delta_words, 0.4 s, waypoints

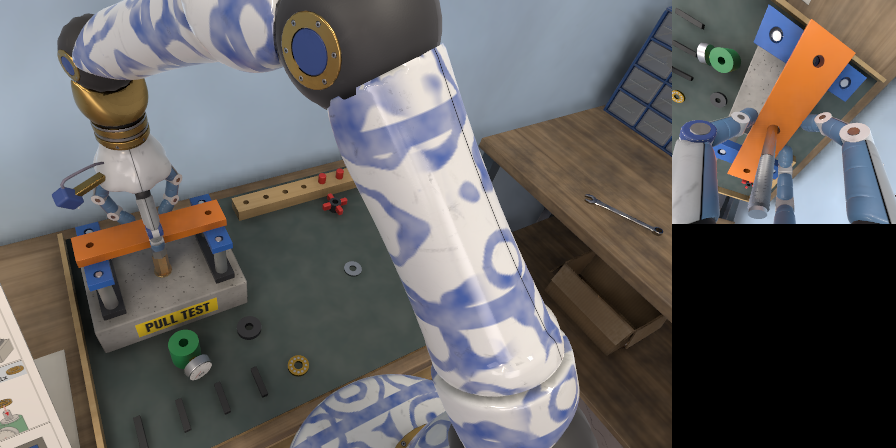R -208 502 449, 2 100 1, -48 0 88, 50, tips 0 -42 147, 24 16 145, -24 16 145. Base. Camera 1453, 8 73 68, 99 -11 0

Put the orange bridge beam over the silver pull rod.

R up 4 open 17t500494500i512506501m488506501
